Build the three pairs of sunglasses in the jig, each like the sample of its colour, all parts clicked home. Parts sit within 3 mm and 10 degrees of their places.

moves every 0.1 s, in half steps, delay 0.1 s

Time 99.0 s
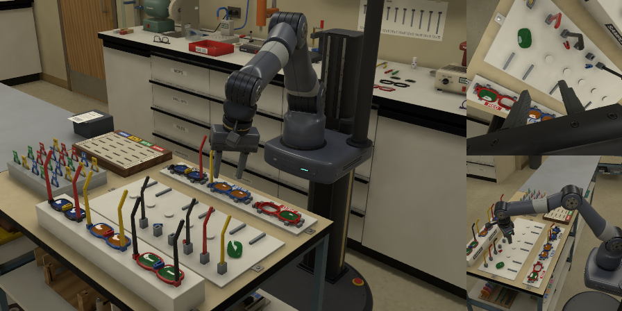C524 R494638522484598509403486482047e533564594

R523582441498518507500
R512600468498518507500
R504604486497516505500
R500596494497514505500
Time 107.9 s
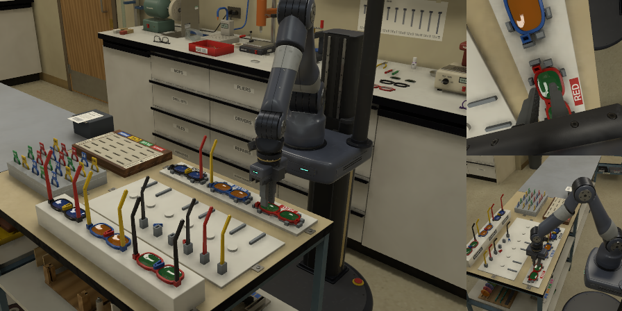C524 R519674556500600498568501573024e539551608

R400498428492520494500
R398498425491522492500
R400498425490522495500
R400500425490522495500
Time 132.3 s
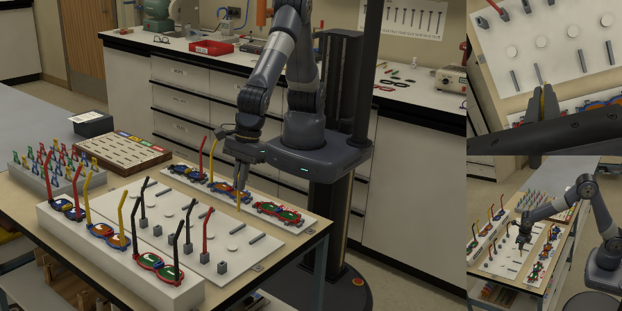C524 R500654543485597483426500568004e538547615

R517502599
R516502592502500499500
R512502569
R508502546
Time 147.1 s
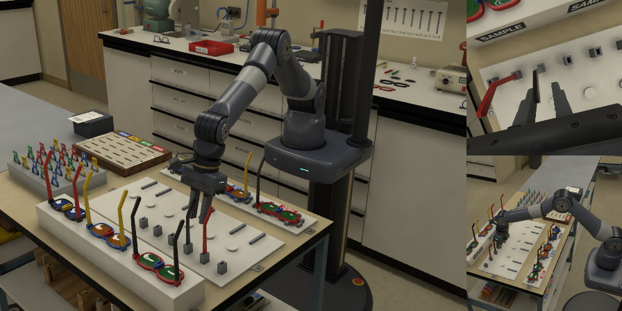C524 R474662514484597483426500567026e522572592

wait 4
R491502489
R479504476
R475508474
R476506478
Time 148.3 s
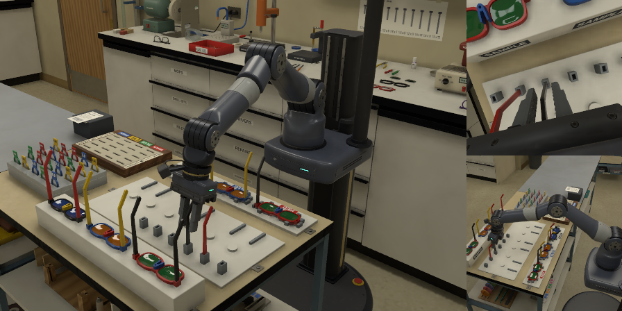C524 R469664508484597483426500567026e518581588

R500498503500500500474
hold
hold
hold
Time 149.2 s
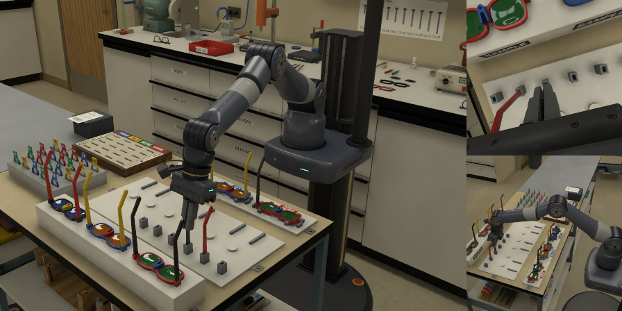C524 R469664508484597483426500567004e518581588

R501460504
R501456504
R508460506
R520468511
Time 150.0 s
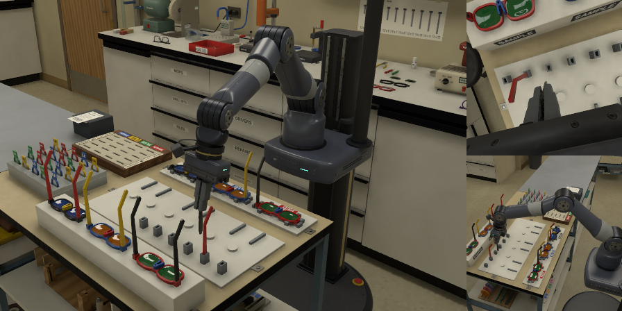C524 R479653512484597482426500567004e525568594

R603504548
R600502548
R599502547500500497500
R600502548
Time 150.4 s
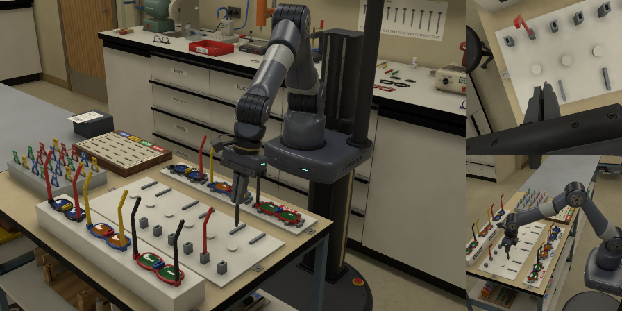C524 R501654522484597483426500567004e537556602

R600504548502500499500
R600504545502500499500
R597504545
R589502542502500499500
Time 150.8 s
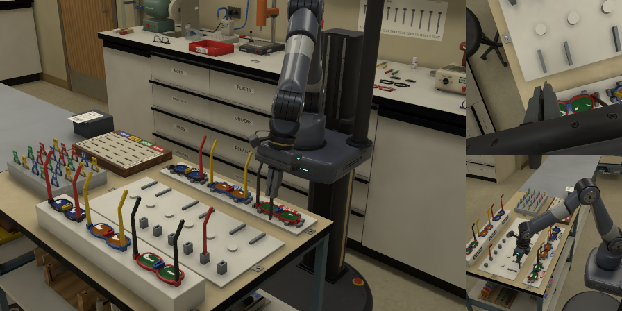C524 R524655532485597483426500567004e547548609

R569502533
R544500523500500497500
R520500511
hold
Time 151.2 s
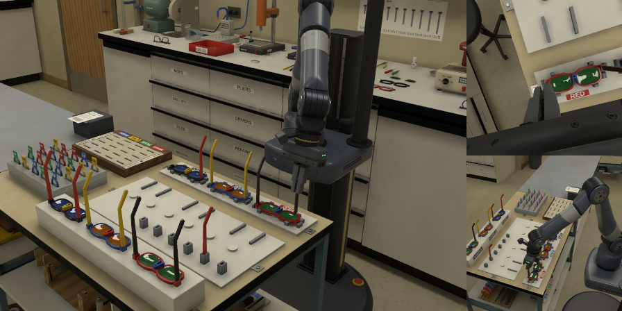C524 R539655539486598484426500567004e554545614

hold
hold
hold
R496510501
R496522501503500500500
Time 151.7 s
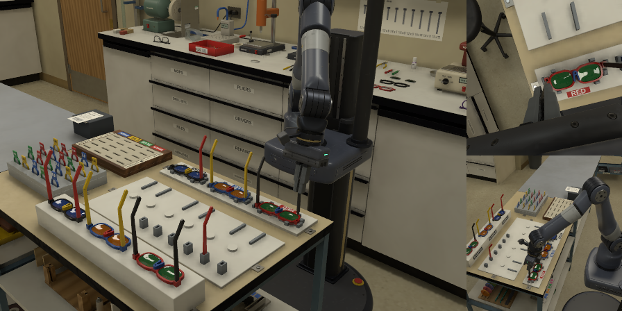C524 R540656539486598484426501567004e554545614

R496526501
R498520501
R498512501
R500508503
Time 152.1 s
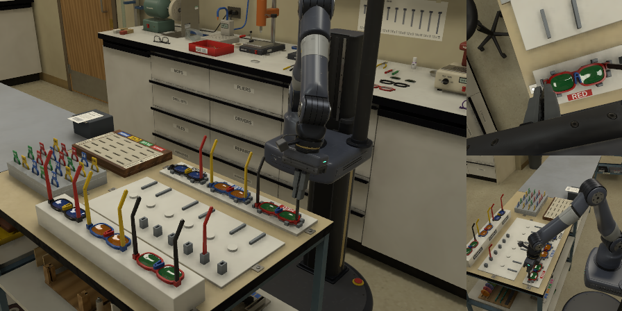C524 R539660539486598485426500567004e553547611

hold
hold
R498510501
R498518501
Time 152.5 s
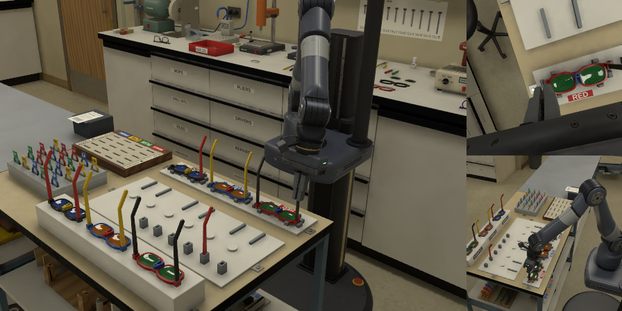C524 R539661539486598485426500567004e553547610

R497520500
R497522500
R498516501
R498510501
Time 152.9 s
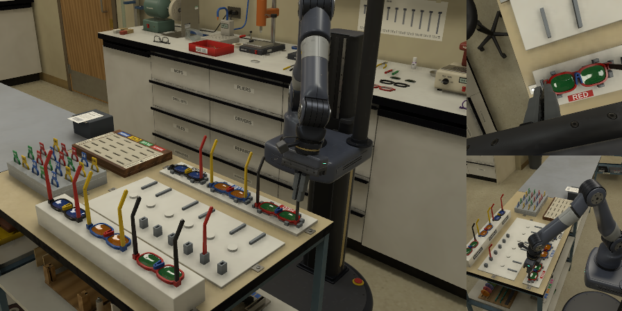C524 R539661539486598485426500567004e553547610

R498508501
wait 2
R500504503
R500500503500500500519
hold
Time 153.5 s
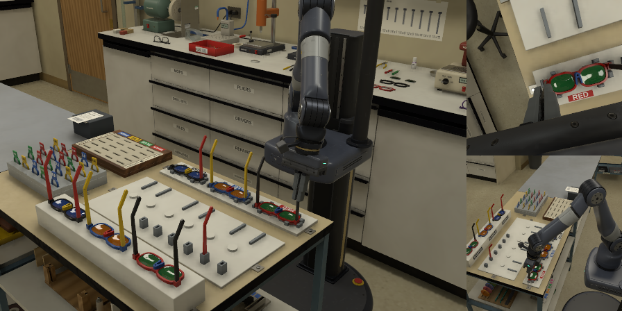C524 R539661539486598485426500567004e553547610

hold
hold
R498494501
R497484500
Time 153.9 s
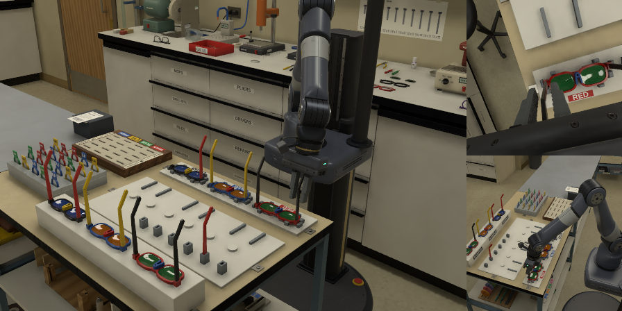C524 R539662539486598485426500567023e553547610

R490474495
R463474476498500501500
R434482454495500504503
R416496440495500504500
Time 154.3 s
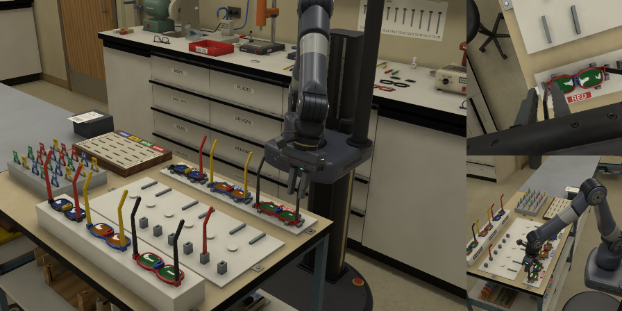C524 R536657536486598484426500567023e552547611

R407504432494500505500
R403510434494500505500
R404510438494500505500
R401510438492500507500
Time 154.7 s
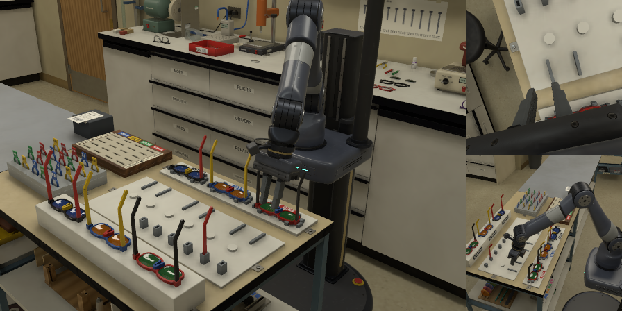C524 R516658522483597481426500567026e544554601

R399510439491500508500
R402512445491500508500
R414512456492500507500
R434508470492500507500
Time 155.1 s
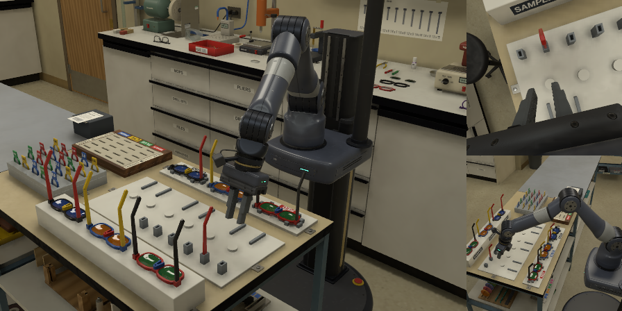C524 R495660509478595476426500567026e534565593

R460506484494500505500
R482500494
R494500500
hold
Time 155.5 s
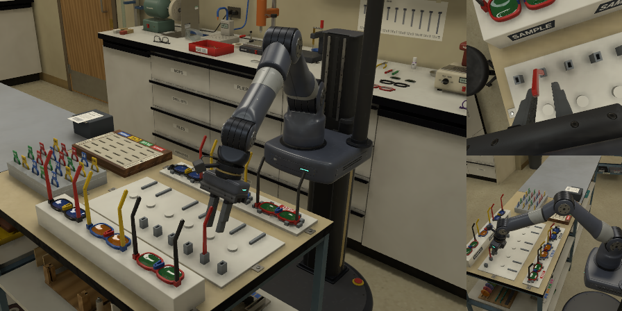C524 R485662504475593473426499567026e529570590

hold
R489502491
R478504477497500500500
R475508474
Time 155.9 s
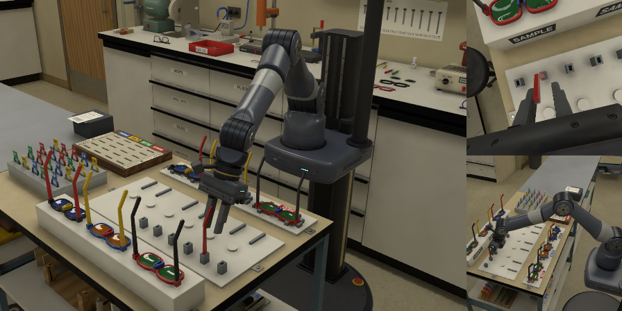C524 R483663502475593473426500567026e529572589

R479506479
R485502486
R493500495500500500474
hold
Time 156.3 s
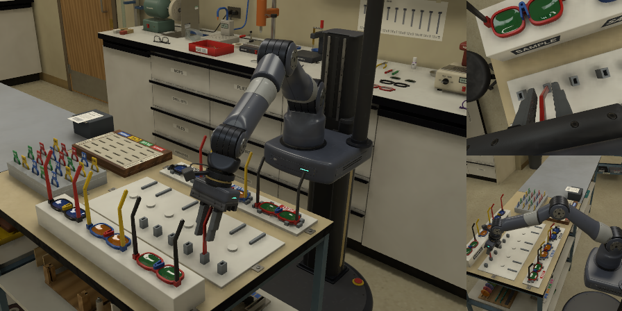C524 R479664498475593472426500567026e526578586

hold
hold
hold
hold
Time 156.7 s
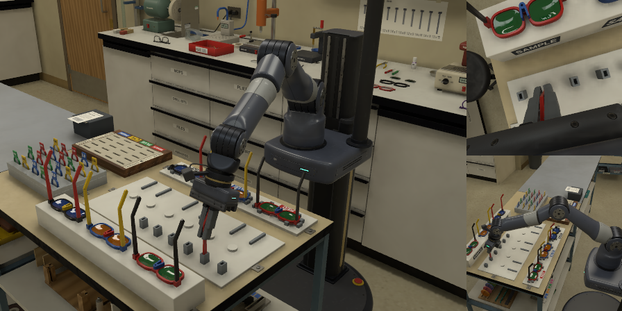C524 R479664498475593472426500567004e526578585

R498496501
R500484503
R500472503
R500462503
R501456504
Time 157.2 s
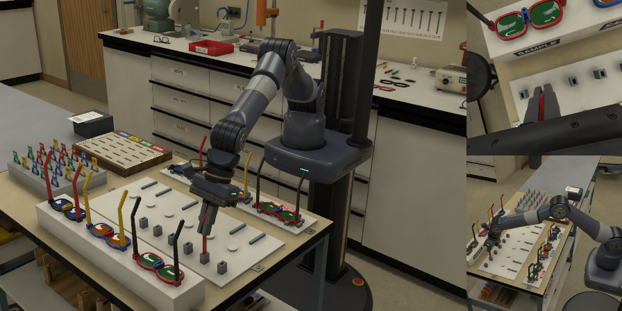C524 R479660498475593472426500567004e526577586

R499458511
R495468525
R485480558
R475488590
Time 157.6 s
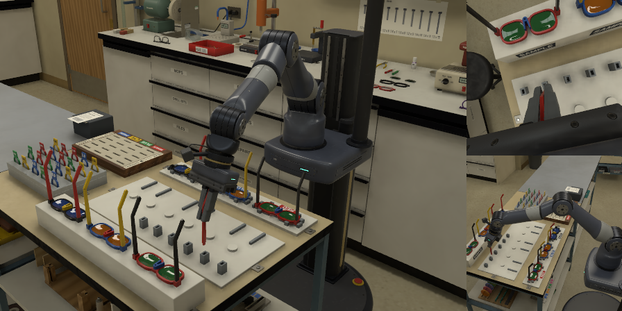C524 R478653501475593472426500567004e527572589

R472496609
R471500616
R469502611
R469502611
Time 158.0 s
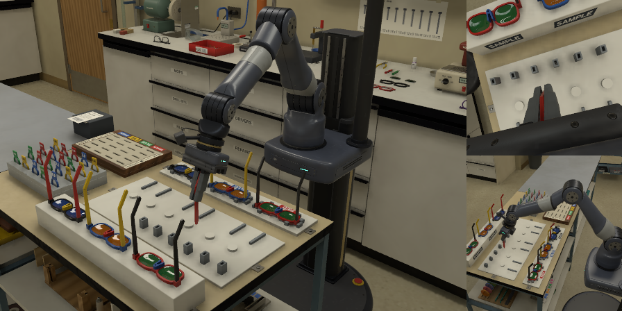C524 R472652524475593472426500567004e526559603

R469502614
R472500614502502499500
R472502614
R471502613502500499500
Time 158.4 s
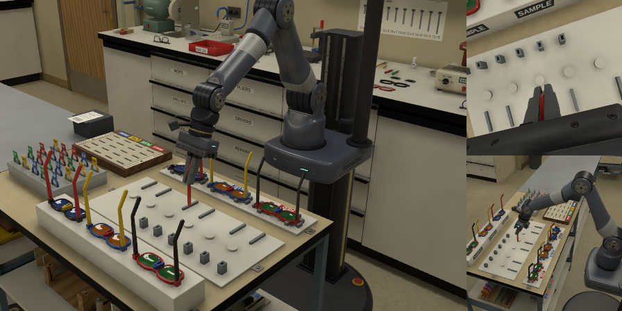C524 R465653549476593472426501567004e525551616

R469502611
R471502610
R471502613503500500500
R469502614
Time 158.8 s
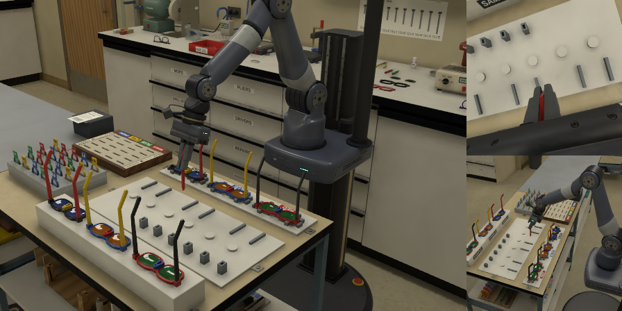C524 R459654573476593473426501567004e524546628

R471502610
R469502611
R469502611
R471502613
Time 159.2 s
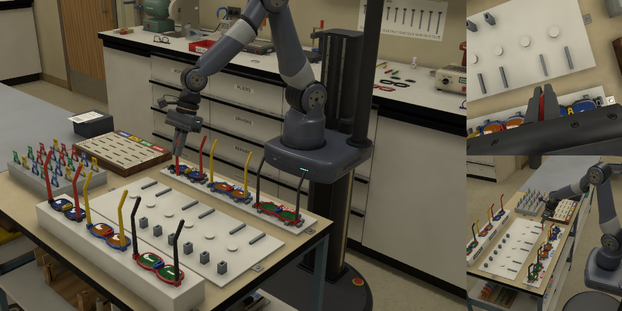C524 R452655597476593473426500567004e523543639

R472502609502500499500
R475502599
R480502575
R486502551
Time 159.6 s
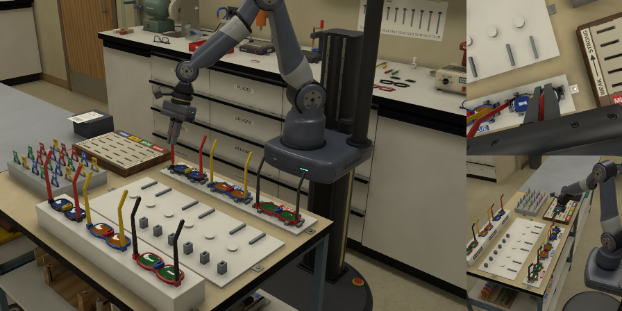C524 R446655620477594473426501567004e521543648

R494500524
hold
R500498500
hold
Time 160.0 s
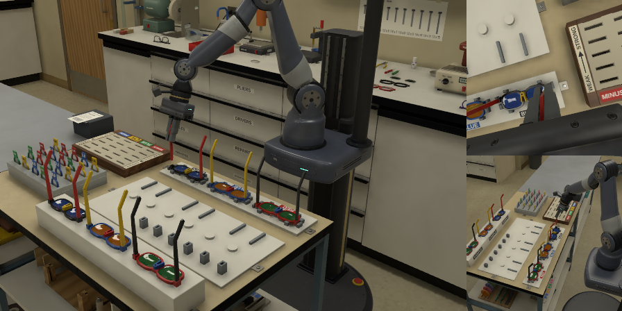C524 R445655624477594474426500567004e520543650

hold
hold
R502500499
R502502499
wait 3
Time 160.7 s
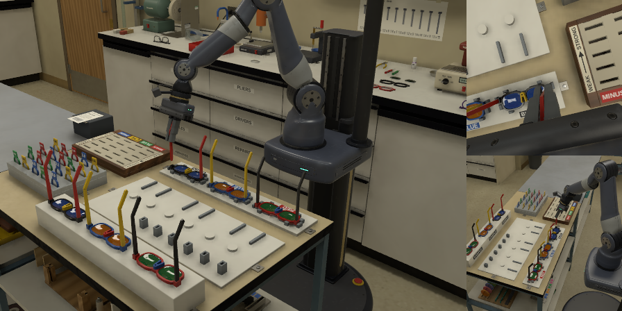C524 R445656624477594474426500567004e520543650

R501510502501500502500
R503522503
R501524502
R501520502
R501514502
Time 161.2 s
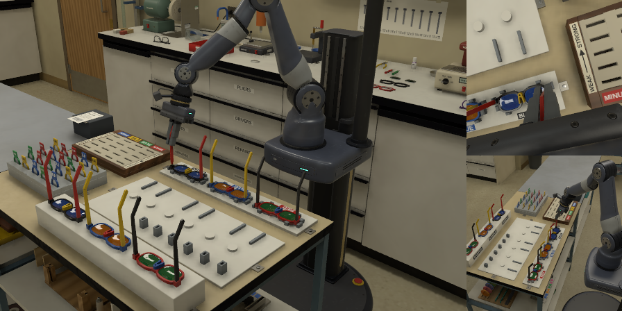C524 R445659624476594474426499567004e518544649

R500508500
hold
hold
R502510499
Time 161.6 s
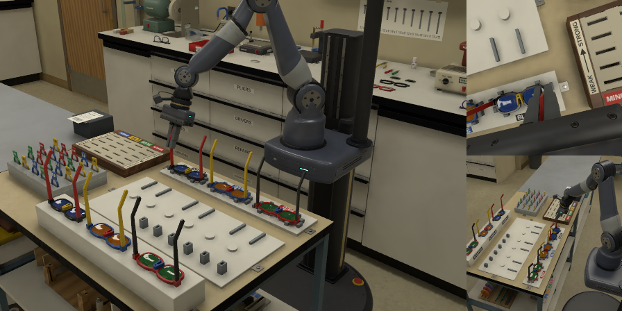C524 R445661624476594474426499567004e516545649

R500516497
R499518498502500499500
R497520497
R499514498
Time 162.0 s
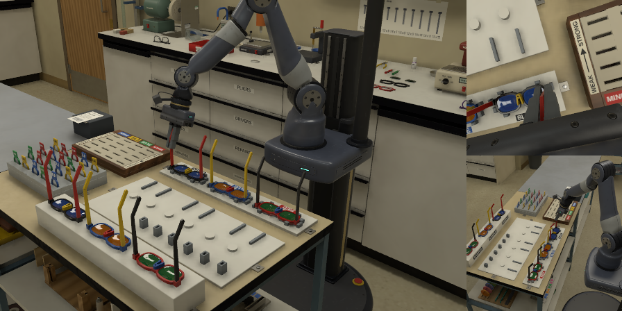C524 R445661624477594475426499567004e516545649

R502508499
R502506499
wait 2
R501502502
R501500502500500500519
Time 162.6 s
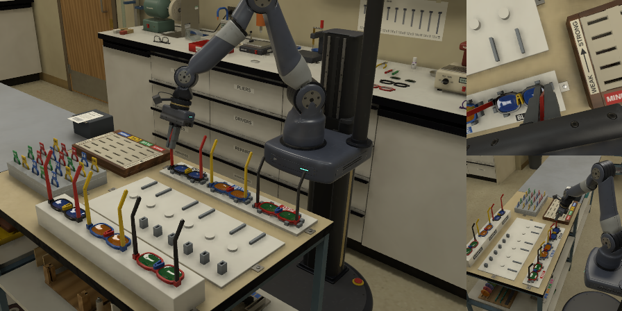C524 R445661624476594475426499567004e516545649

R503498500
hold
R500498500
R500496500
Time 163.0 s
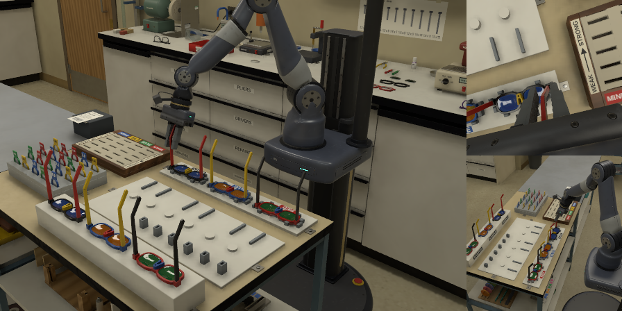C524 R445661624476594475426499567023e516545649

R500486500
R499472498
R490450488502500499500
R486428478505500496540
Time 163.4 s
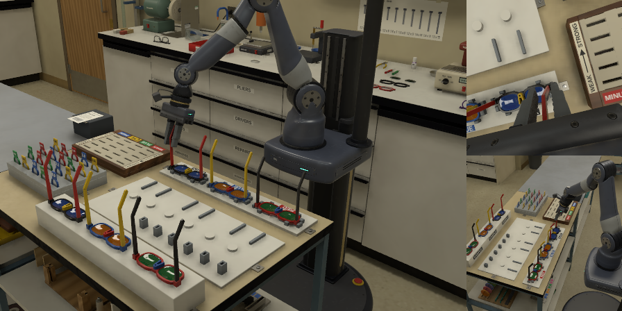C524 R445658624476594475426499567023e518544649

R508412485506500495540
R538406501508500493540
R557408517508500493540
R565418526506500495540
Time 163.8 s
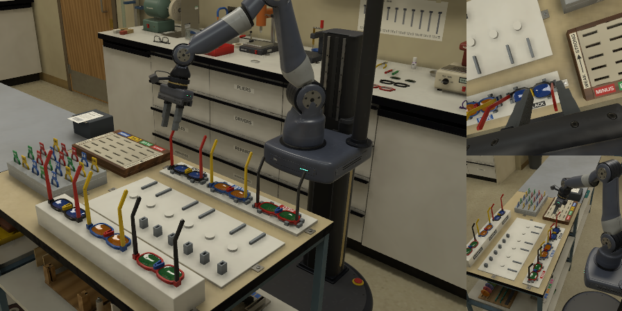C524 R447640622480596479426499567044e529539650

R567432535505500493537
R564446540505500493500
R547470533505500496500
R528490523505500496500
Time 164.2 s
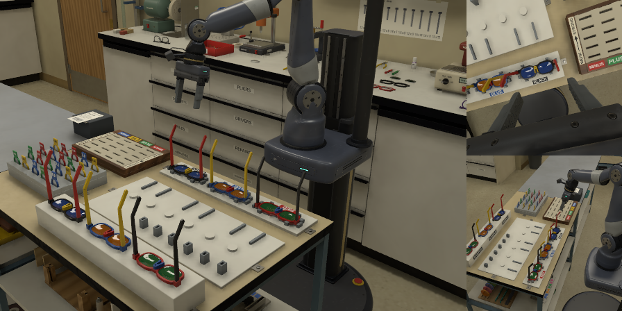C524 R461625628483597483426499567080e547535654

R512498514
hold
hold
hold
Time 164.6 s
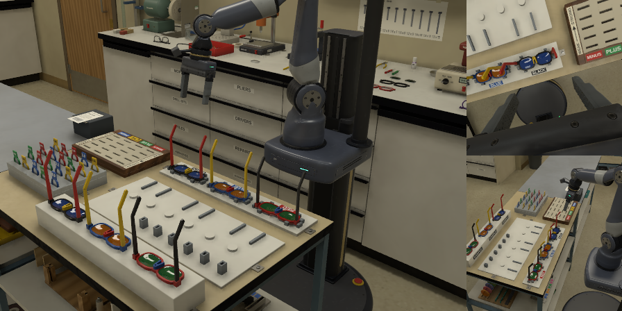C524 R465623632485598485426499567090e550535655

hold
hold
hold
hold
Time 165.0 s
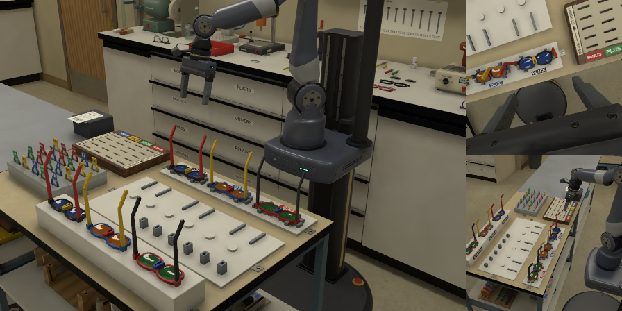C524 R465624632485598485426499567090e550535655

hold
hold
hold
hold
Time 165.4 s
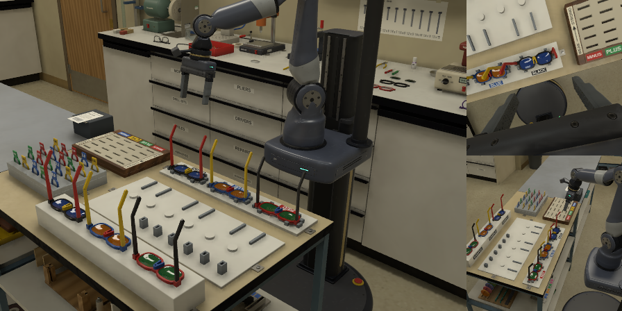C524 R465624632485598485426499567090e550535655

done
